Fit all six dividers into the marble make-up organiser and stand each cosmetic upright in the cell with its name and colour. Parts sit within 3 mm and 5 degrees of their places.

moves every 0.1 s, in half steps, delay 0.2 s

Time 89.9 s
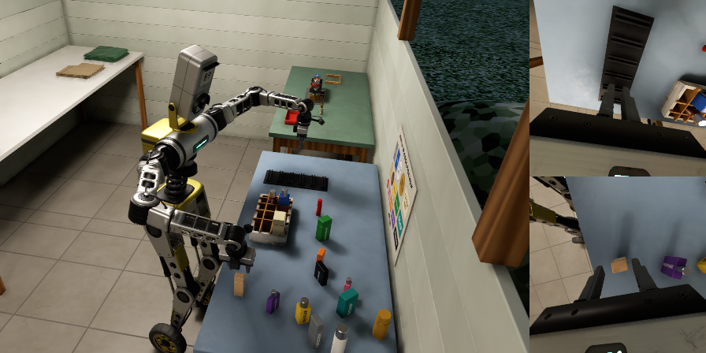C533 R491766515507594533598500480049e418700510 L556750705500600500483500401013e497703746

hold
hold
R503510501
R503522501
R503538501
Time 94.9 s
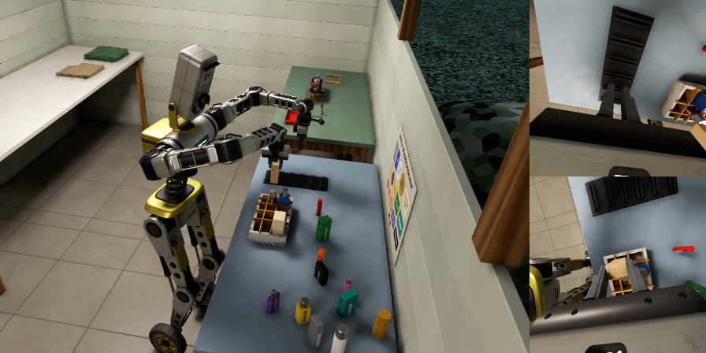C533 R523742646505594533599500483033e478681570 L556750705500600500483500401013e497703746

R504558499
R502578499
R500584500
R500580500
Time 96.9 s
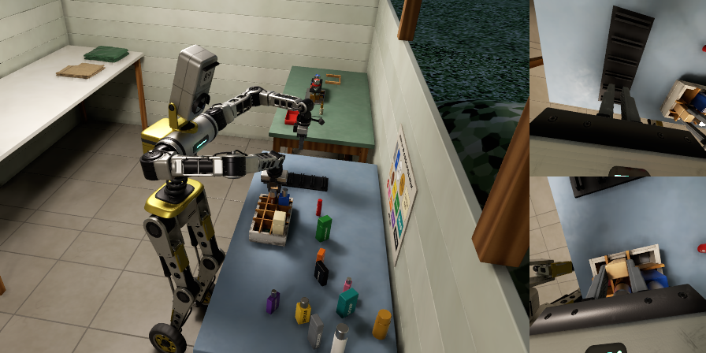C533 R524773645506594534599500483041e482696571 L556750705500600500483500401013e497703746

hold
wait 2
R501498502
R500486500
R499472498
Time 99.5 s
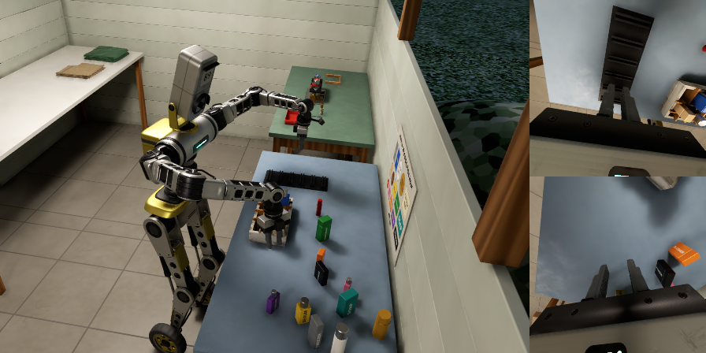C533 R521763536510599487580500560034e448689522 L556750705500600500483500401013e497703746

R501510381488474489500
R502508389488476489500
R500506415490482491500
R500504445495488493500
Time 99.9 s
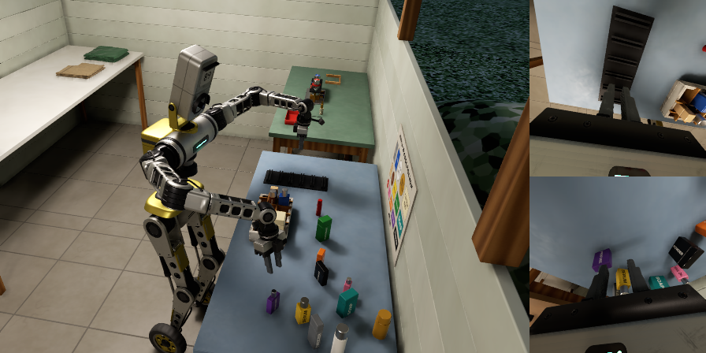C533 R521766509521596481566500575034e439694516 L556750705500600500483500401013e497703746

R503502471496492495500
R500502487
hold
R500500500
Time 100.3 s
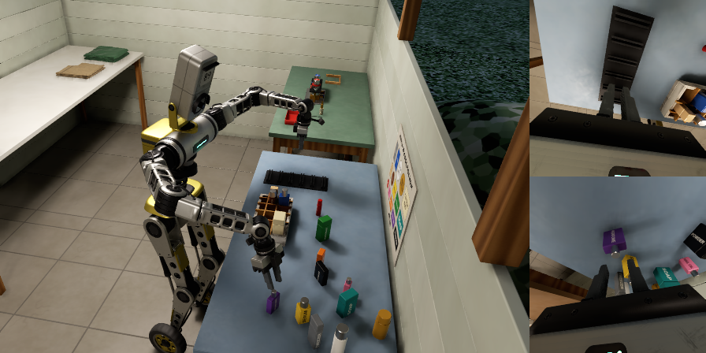C533 R521767499528594480559500580034e437696515 L556750705500600500483500401013e497703746

hold
hold
R500510500
R502522499
R502538499
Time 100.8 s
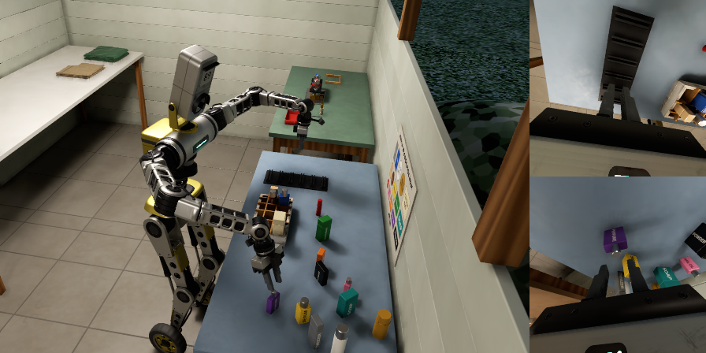C533 R521767498528594479560500580034e437696515 L556750705500600500483500401013e497703746

R503548501
R500542500
R500528500
R500514500
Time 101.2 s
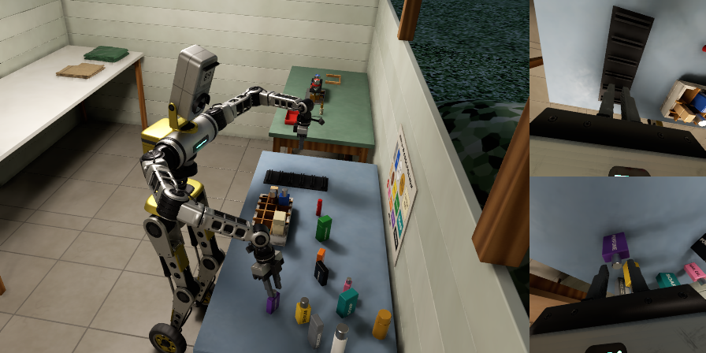C533 R522776498527594479560500580034e439700515 L556750705500600500483500401013e497703746

hold
hold
R500498500500500500473
hold
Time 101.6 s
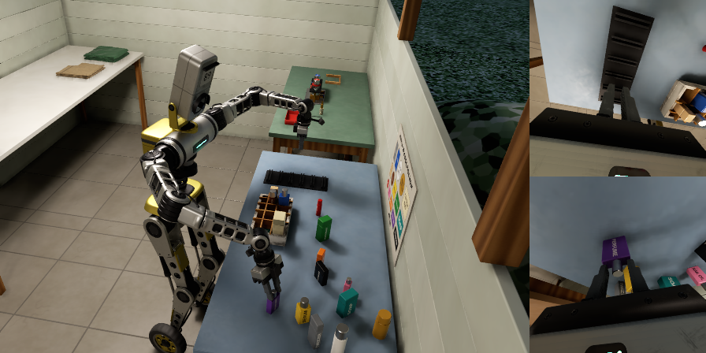C533 R522778498527594479560500580034e439701515 L556750705500600500483500401013e497703746

hold
hold
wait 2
R500486500
R499472509e496482499
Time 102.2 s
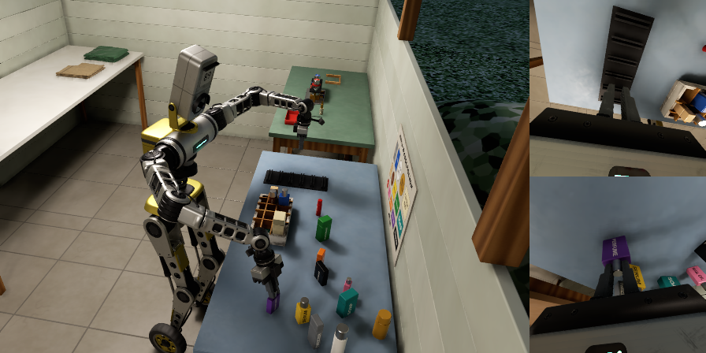C533 R522778498527594479560500580016e439701515 L556750705500600500483500401013e497703746

R494466549500494500500e489468500
R490466592501488502500
R487470619501486502500
R487474632502484499500
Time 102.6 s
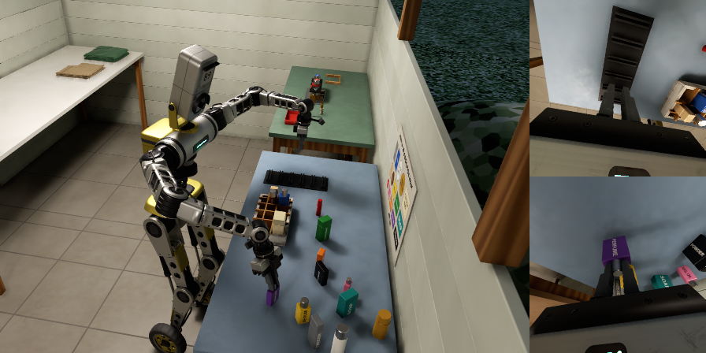C533 R521771509528594480556500583016e437695515 L556750705500600500483500401013e497703746

R485476632502484499500
R485474626500484500500
R486474624500484500500e528472520
R487476625500486500500e536472525
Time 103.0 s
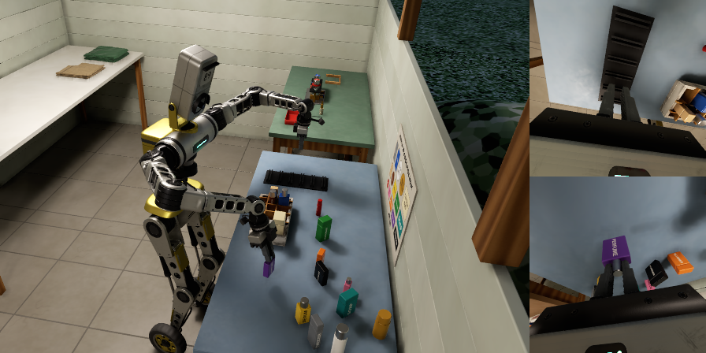C533 R517766537531594484546500589016e439690517 L556750705500600500483500401013e497703746

R487476625501486502500e543472532
R486476624501484502500e547472537
R488478623500484500500e551474544
R487482625502486499500e556478552
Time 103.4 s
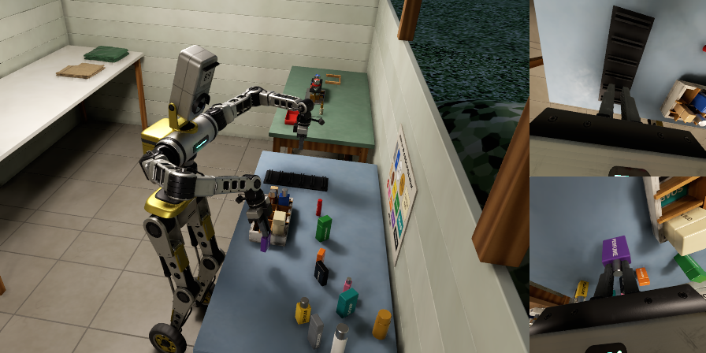C533 R514760564532594487535501594016e448684524 L556750705500600500483500401013e497703746

R487490625502486499500
R486494624500484500500
R485500620500484500500
R487500608500486500500
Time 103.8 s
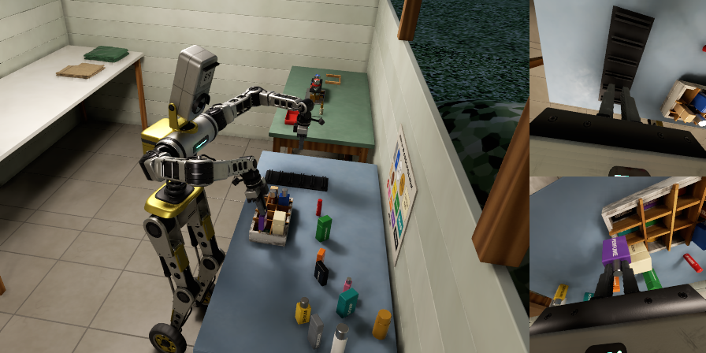C533 R511758592533594491525501597016e461680537 L556750705500600500483500401013e497703746

R492500579502490499500
R494500551503494501500
R498500526
R500500511
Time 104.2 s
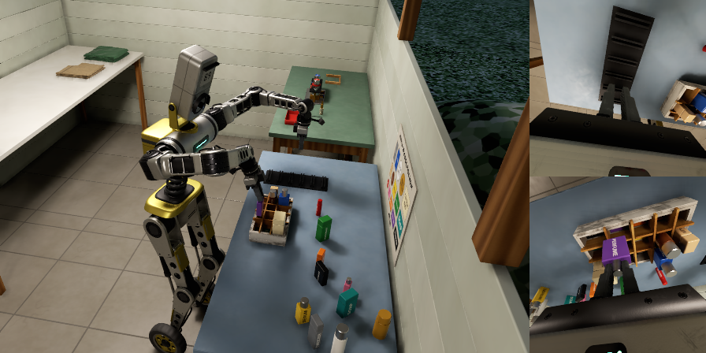C533 R509758610534594494517500599016e470680549 L556750705500600500483500401013e497703746

hold
hold
hold
hold
hold
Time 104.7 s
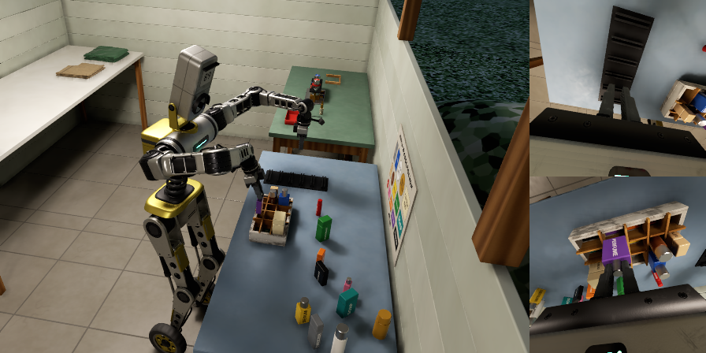C533 R508758611534594494517500599016e470680550 L556750705500600500483500401013e497703746

R502508499499500498500
R503520497
R501538497e510516505
R500550500e514520510
R501554502
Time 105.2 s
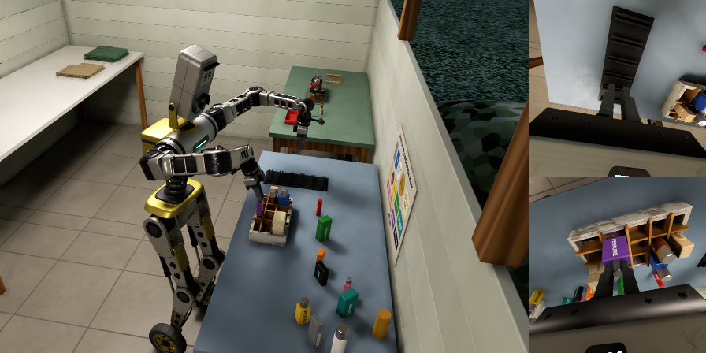C533 R509762611534594494517500599016e472682550 L556750705500600500483500401013e497703746

R501550502
R500536500
R500522500
hold
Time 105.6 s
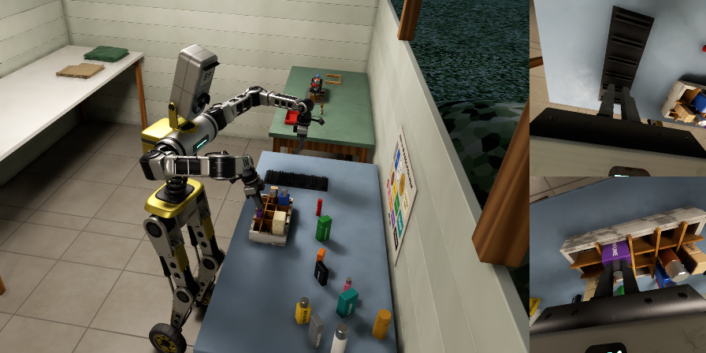C533 R509773611534594494517500599016e474687552 L556750705500600500483500401013e497703746

hold
hold
R500502500500498500510
R500502500500498500508
hold
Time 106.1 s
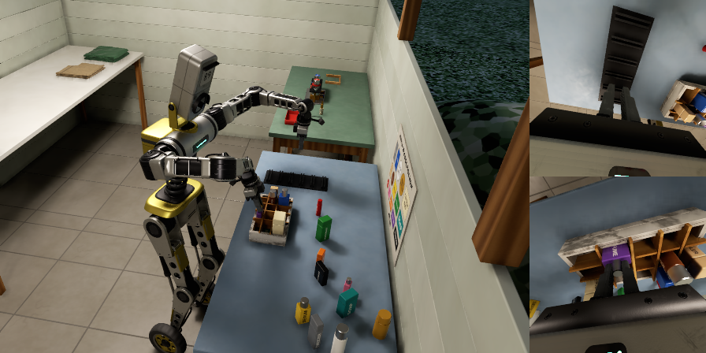C533 R509774611534594494517500599017e475688552 L556750705500600500483500401013e497703746

hold
hold
R500498500
R500492500
R500484500
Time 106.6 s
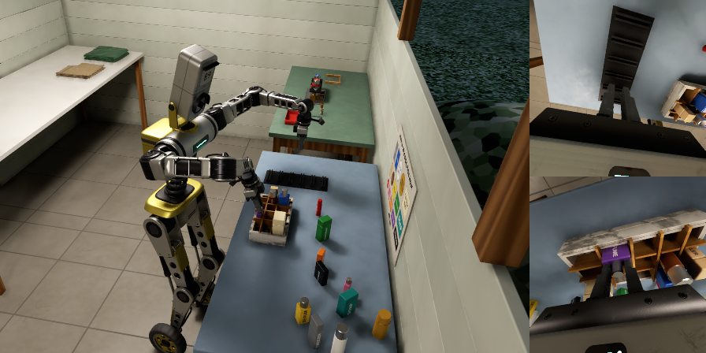C533 R509774611534594494516500599024e475688552 L556750705500600500483500401013e497703746

R500468500
R500446500
R500430500
R500426500
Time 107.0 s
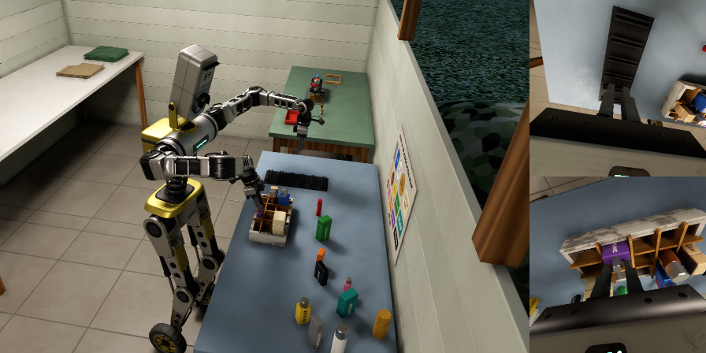C533 R509768611535594494516500599024e473684551 L556750705500600500483500401013e497703746

R498436501
R500458500
R500478500
hold
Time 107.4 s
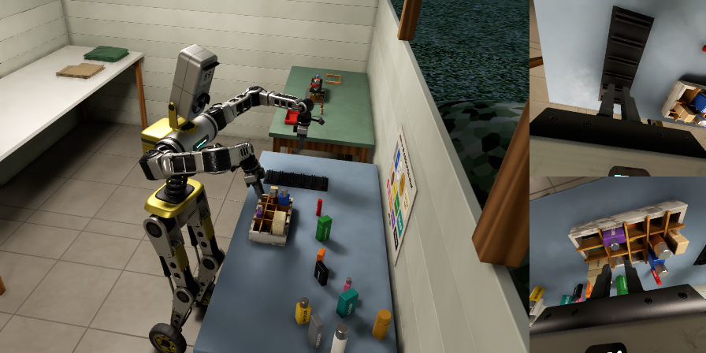C533 R509754611535594495516500599024e469677549 L556750705500600500483500401013e497703746

hold
hold
B500500497
B499500489
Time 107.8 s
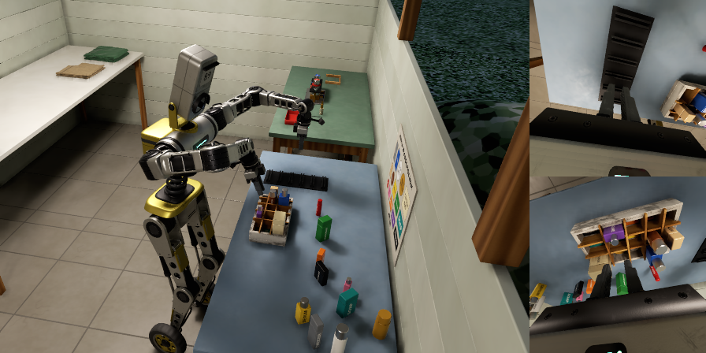C533 R509752611534594494516500599024e469677549 L556750705500600500483500401013e497703746

B497500477
R499500498 B495500464
L499498498 B494500453
R499500498500502500500 L501500496 B493500444
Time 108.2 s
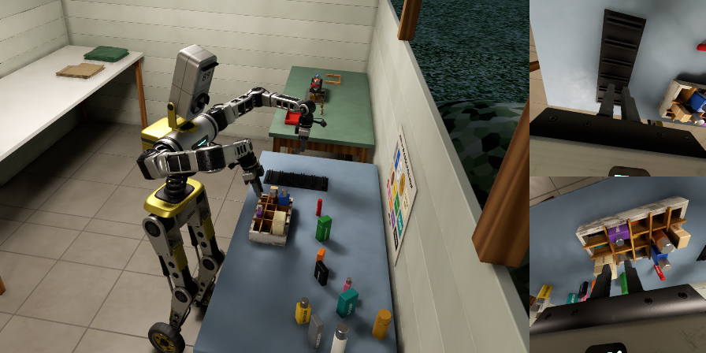C533 R506752606534594492522500597024e462677547 L559750696500600500477500403013e503703741

R499500498 B492501436
B491501430
B491501426
B491500424
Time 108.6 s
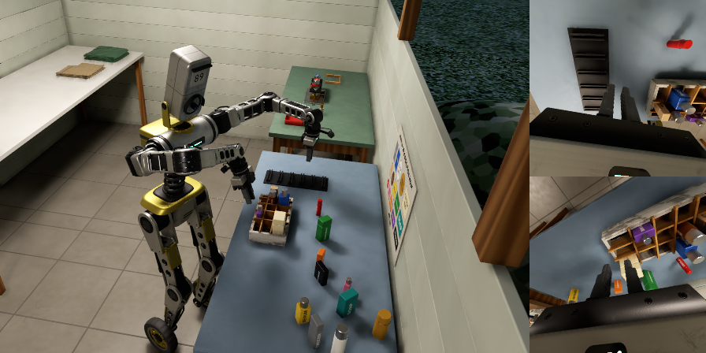C533 R495752592532594486541500591024e440677542 L564750670500600500459500409013e518703725

B491500424
B491501427
B491501432
B492501438
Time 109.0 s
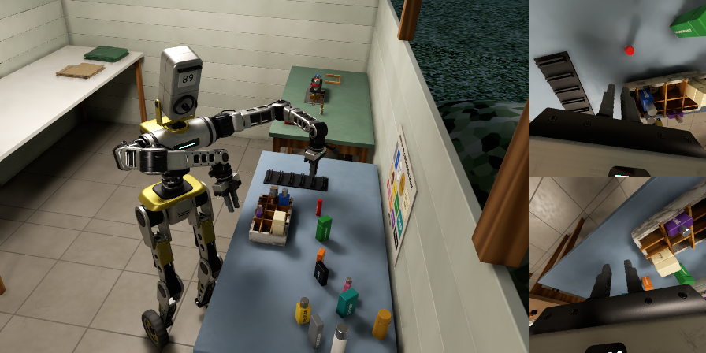C533 R478752578528594479561500579024e414677542 L564750638500600500439500421013e532703702

B493500446
B495500456
B496500467
L501500502 B498500478
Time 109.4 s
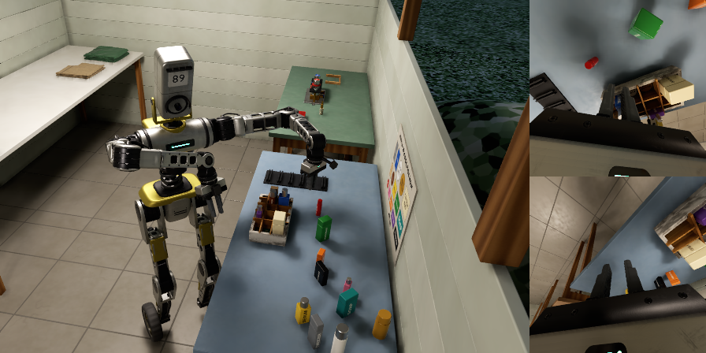C533 R465752570524594474574500568024e395677546 L559750616500600500427500432013e538703684

R503500501 L501500504 B500500490
B507500495
B519500490
B534500481
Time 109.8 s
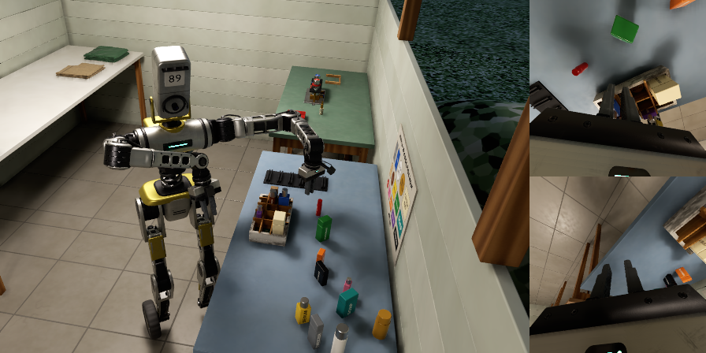C533 R461752568523594473576500564024e391677547 L558750610500600500424500435013e540703679

R502502493500498500500 B546499474
R501502496 B555498470
R499502498500500500500 B558498468
L499500498 B556498468
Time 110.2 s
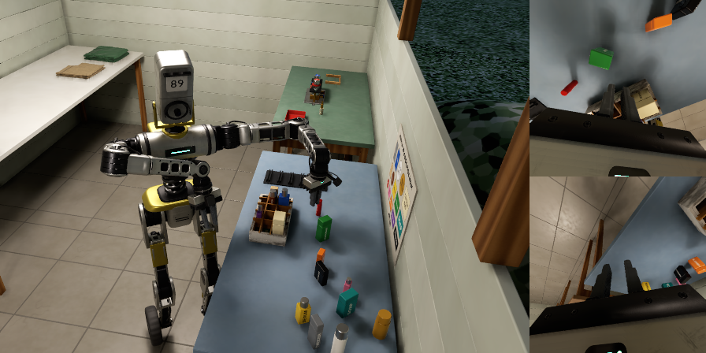C533 R463752548521594471580500560024e392677532 L562750582500600500419500441013e549703653

R500500500 B550499471
B541499476
B528499484
R499498504 L500498506 B513500492
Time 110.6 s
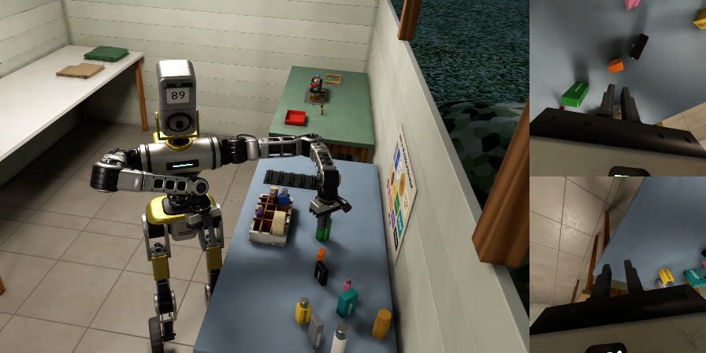C533 R463752522518594470585500552024e391677513 L565750548500600500414500448013e558703620

L500498506 B503500501
B499500509
B500500516
B501500523
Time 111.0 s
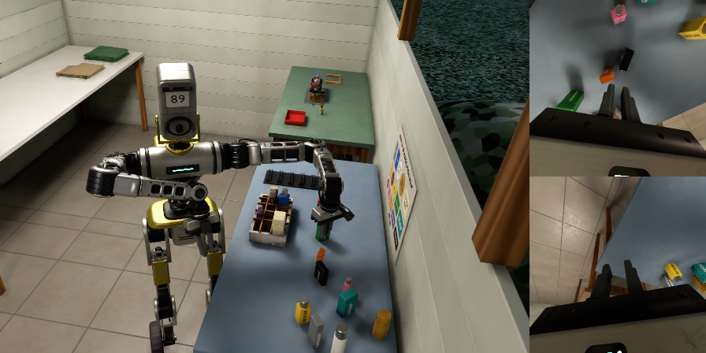C533 R464752520518594470586500552024e391677510 L566750545500600500414500449013e559703616

R502500499 B502500530
L501500502 B503500537
B504500544
L501500502 B504500550
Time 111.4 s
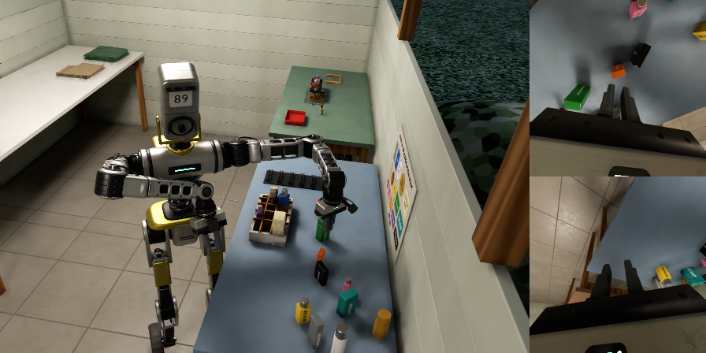C533 R472752523521594471581500559024e400677507 L571750557500600500419500441013e558703627

B504500555
R501500502 B504500561
B504501566
B504501570
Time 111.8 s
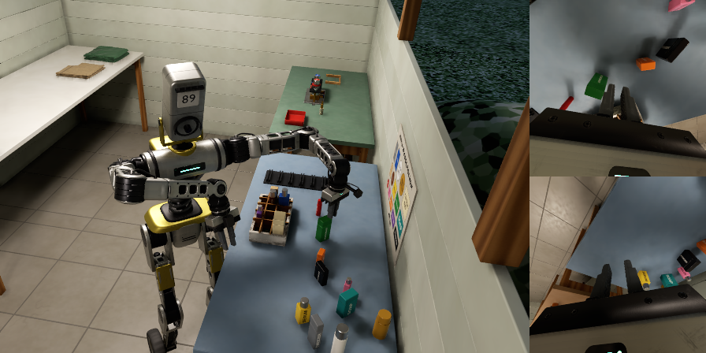C533 R486752529525594475570500572024e418677502 L578750580500600500430500428013e553703647

L501500502 B505500574
R500500500 L501500502500498500500 B505500577
B505500579
B505501581
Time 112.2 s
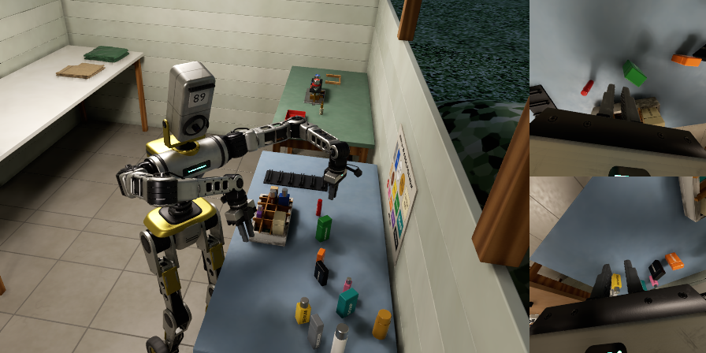C533 R502752542530594481552500585024e442677500 L580750612500600500448500414013e541703672

B505501583
B505500583
B505500583
B505500582
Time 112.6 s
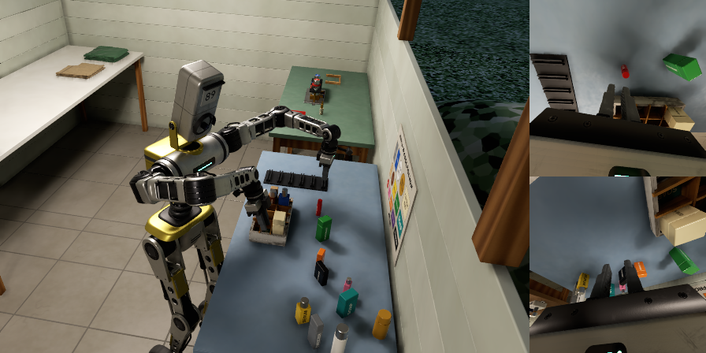C533 R516752561534594489529500596024e469677505 L575750648500600500472500404013e521703696

B505500580
B505500578
B505501575
B505501571
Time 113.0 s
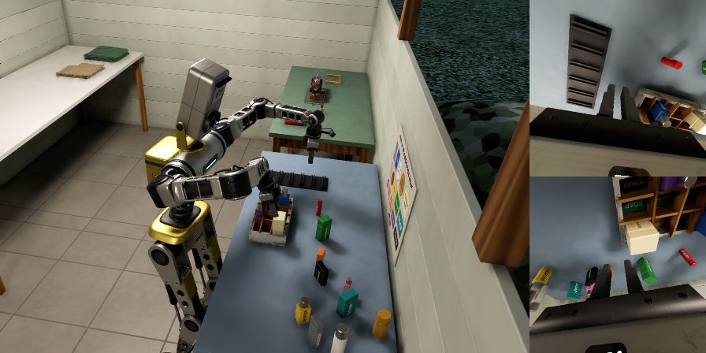C533 R525752582535594498505500600024e493677516 L560750681500600500496500400013e497703714

B505500567
B504500563
B503500558
B503500552
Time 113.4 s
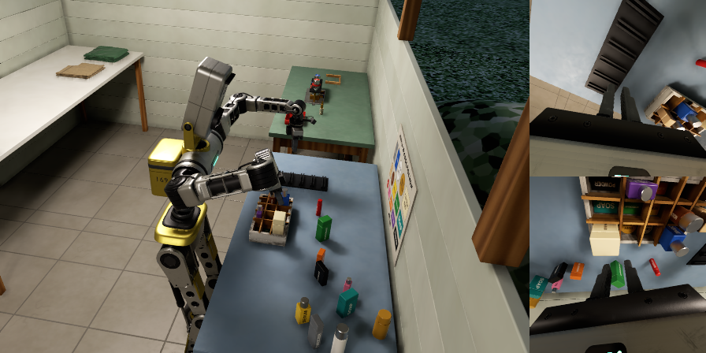C533 R529752601535594505484500599024e511677530 L543750705500600500517500401013e474703724

B503500546
L501500497 B503500540
B502500533
L502500499 B502500525
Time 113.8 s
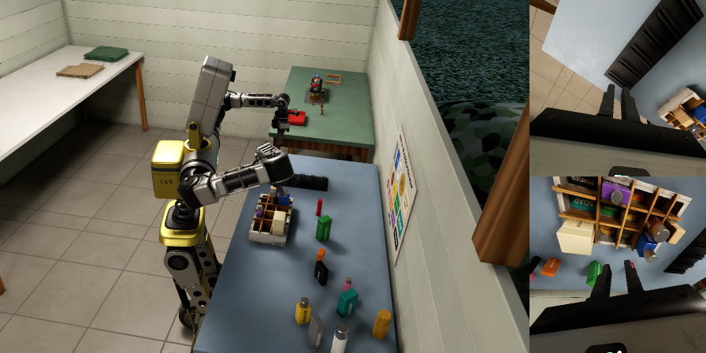C533 R529752614534594510470500595024e521677541 L527750719500600500531500405013e456703729

R499500498 B501500518
L501500497500502500500 B501500511
R501500497 L501500497
hold
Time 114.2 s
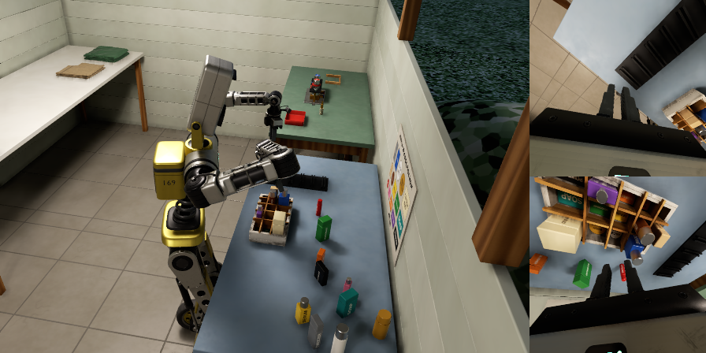C533 R528752619533594512464500593024e525677546 L521750724500600500536500407013e449703729

hold
hold
R499500498500502500500
R503500484500508500500
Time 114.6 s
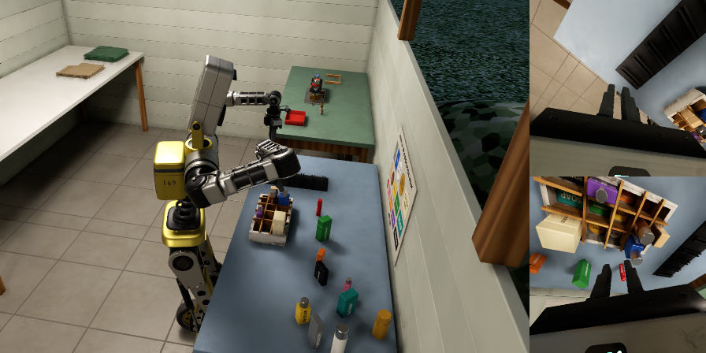C533 R528752619533594512464500593024e525677546 L521750724500600500536500407013e449703729

R505502466499518503538
R510504437499534504500
R515504410500550506500
R518504394500560506500
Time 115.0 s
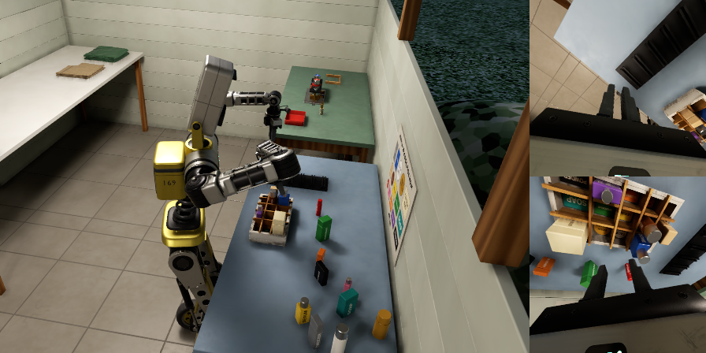C533 R530753612533594507478500598062e525676541 L521750724500600500536500407013e449703729

R517506386498564507500e484496423
R517506384499566509500e477500417
R517506384501566508500e473506412
R517506384503566508500e466512410
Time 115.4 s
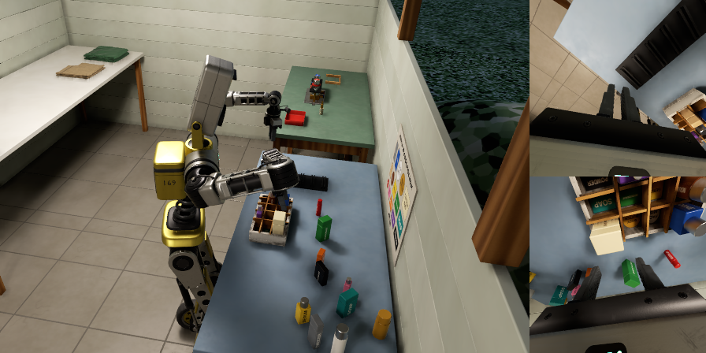C533 R534754587527596493525500597062e521676523 L521750724500600500536500407013e449703729

R515506387504564505500e460516410
R515506387504564505500e453520415
R515506387505566507500
R516506388504566505500
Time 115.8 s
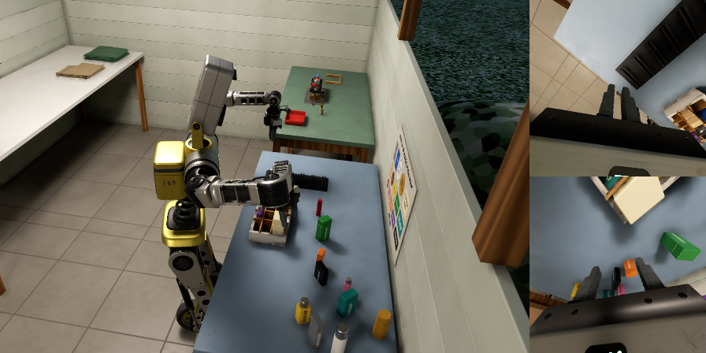C533 R537755562517597485568499573062e513680503 L521750724500600500536500407013e449703729

R516506388506566504500
R517506390505564502500
R517506390505564502500e442546444
R517504390507566502500e440544451
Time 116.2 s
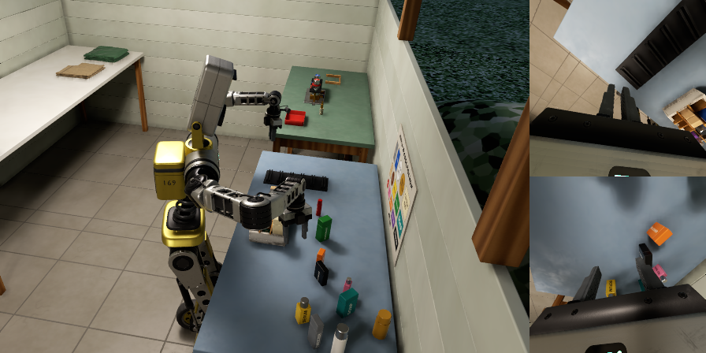C533 R541756537505599484595500531062e500688487 L521750724500600500536500407013e449703729

R517506390506566500500
R519506390506564498500
R519504392506564498500
R519504392506566498500
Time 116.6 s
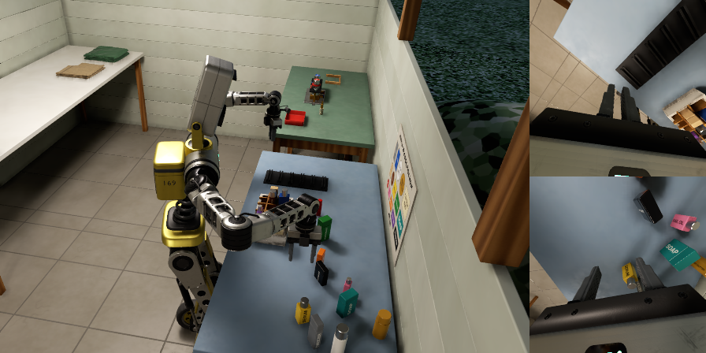C533 R545758513498599489598500481062e487696477 L521750724500600500536500407013e449703729

R519506392505566496500
R521506391504564494500
R522506393504564494500
R521504397504562494500
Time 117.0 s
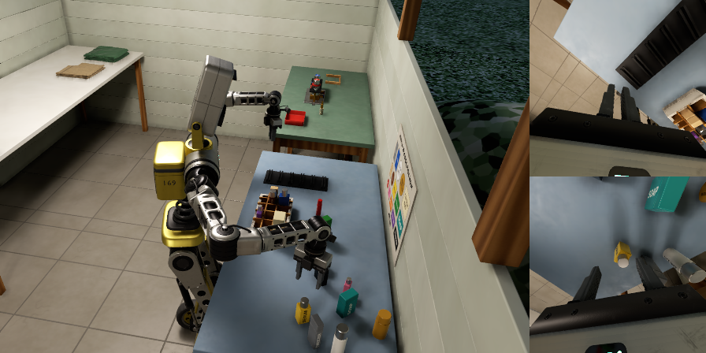C533 R549759489496600496577500436062e481701474 L521750724500600500536500407013e449703729

R520504406502556495500
R515502429501542496500
R510502456499526496500
R507500478499512496500
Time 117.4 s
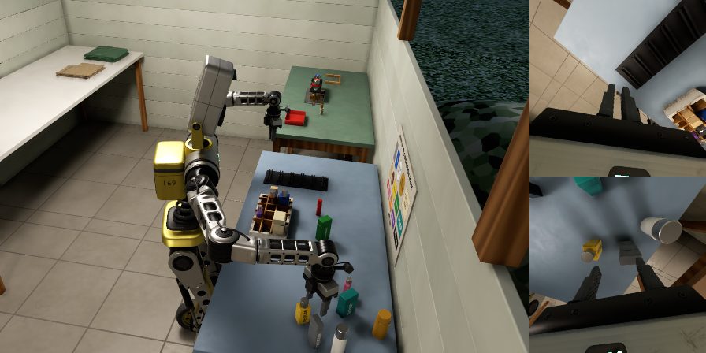C533 R552760469499600500544501410062e481702475 L521750724500600500536500407013e449703729

R506500492499506498500
hold
R500500500
hold
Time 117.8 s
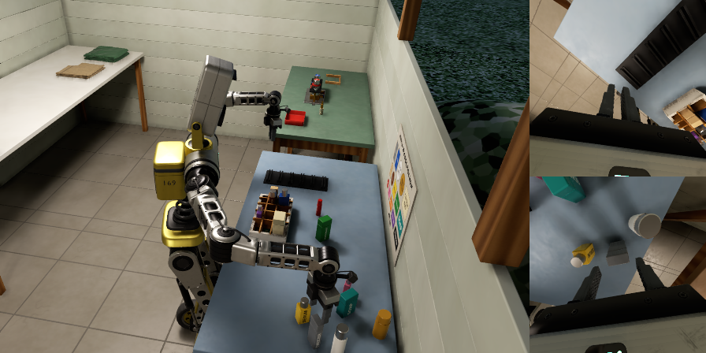C533 R554760466500600500538500408062e482702475 L521750724500600500536500407013e449703729

hold
hold
R500510500500498500500
R500522500
R497538499500498500500
